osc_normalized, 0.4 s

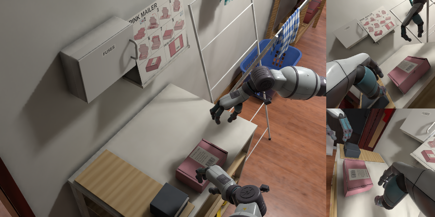R 629 -153 958, 8 9 -99, 70 71 12, 36, tips 21 30 153, 30 86 154, 6 87 155. L 514 173 958, 38 -8 -92, -89 26 -39, 30, tips 21 -33 154, 30 -83 155, 6 -84 155. Base. Camera 249 826 2094, 41 -55 -73, -80 -60 0

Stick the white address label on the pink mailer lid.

done
